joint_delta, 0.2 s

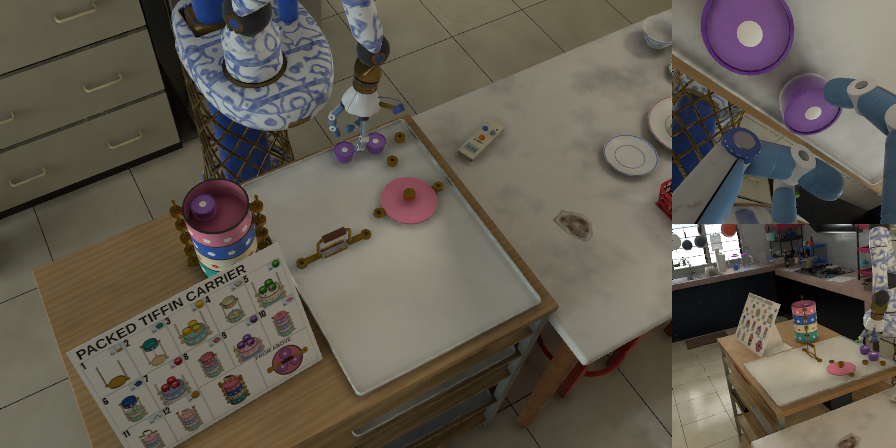R joints -32 27 10 138 -41 26 152, 307 145 58, 7 -22 -97, 30 -93 23, 56, tips 0 29 102, 34 19 147, -34 20 147. Torso joints 581. Base. Camera 1308 -420 1419, -49 25 -84, 46 89 -1

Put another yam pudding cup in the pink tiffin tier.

R481526473500473473526501i501500499m500500500
